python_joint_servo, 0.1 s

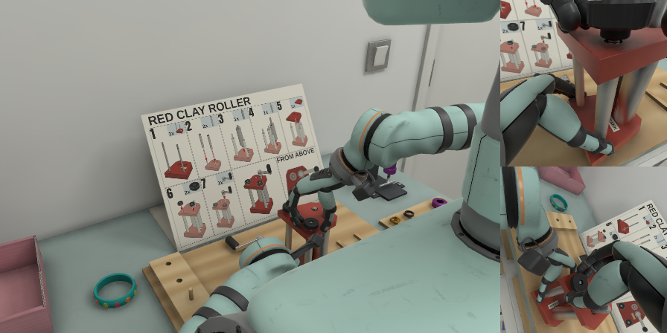R joints 55 73 -57 134 75 -72 66, 396 -173 160, -1 -2 -100, 85 53 -2, 33, tips 12 17 104, 18 62 106, 3 62 106. L joints 38 4 -56 85 21 -60 107, 435 -176 37, -1 -68 -74, -100 0 2, 76, tips 15 6 104, 19 -82 107, 5 -84 107. Torso joints 322. Base. Camera -91 240 614, 76 -45 -48, -51 -86 0
right.servo_j([0.955, 1.273, -0.999, 2.332, 1.309, -1.255, 1.155])
right.gripper.move(0.033)
right.move_thumb(0.012, 0.017, 0.104)
right.move_index(0.018, 0.062, 0.106)
right.move_middle(0.003, 0.062, 0.106)
left.servo_j([0.665, 0.061, -0.975, 1.489, 0.372, -1.049, 1.860])
left.gripper.move(0.076)
left.move_thumb(0.015, 0.006, 0.104)
left.move_index(0.019, -0.082, 0.107)
left.move_middle(0.005, -0.084, 0.107)
torso.move(0.322)
base.move(0.000, 0.000, 0.000)

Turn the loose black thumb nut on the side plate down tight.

right.servo_j([0.954, 1.311, -0.988, 2.186, 1.674, -1.002, 0.318])
right.gripper.move(0.031)
right.move_thumb(0.013, 0.019, 0.104)
right.move_index(0.018, 0.060, 0.106)
right.move_middle(0.003, 0.060, 0.106)
left.servo_j([0.663, 0.058, -0.982, 1.479, 0.345, -1.045, 1.861])
left.gripper.move(0.061)
left.move_thumb(0.007, -0.040, 0.100)
left.move_index(0.018, -0.063, 0.109)
left.move_middle(0.005, -0.066, 0.106)
